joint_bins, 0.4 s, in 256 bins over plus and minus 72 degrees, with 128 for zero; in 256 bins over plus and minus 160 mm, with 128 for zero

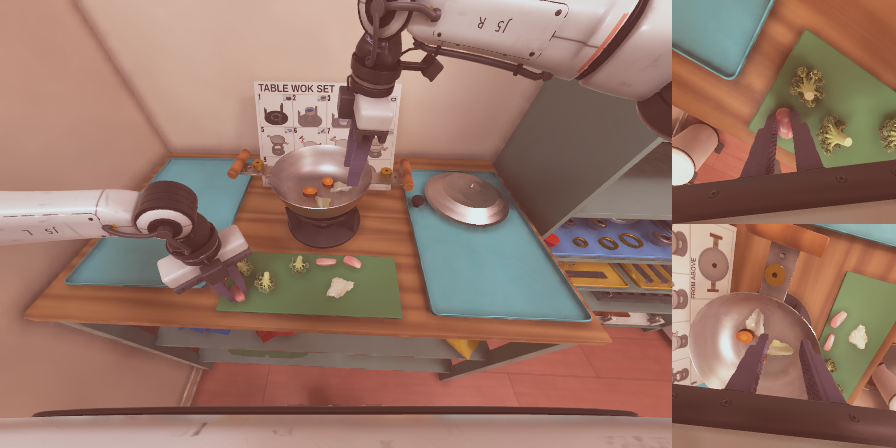R joints 106 18 -93 80 -79 85 -32, 531 -33 208, 13 11 -99, -99 -7 -14, 43. L joints 93 56 -109 127 -99 76 -71, 350 219 21, 0 0 -100, 61 -79 0, 19. Torso joints 379. Base. Head 0 50. Camera 147 0 494, 64 0 -77, 0 -100 0

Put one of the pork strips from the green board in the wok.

126 153 125 177 124 111 178 86 136 130 134 130 139 136 126 1 128 128 128 128 128 128
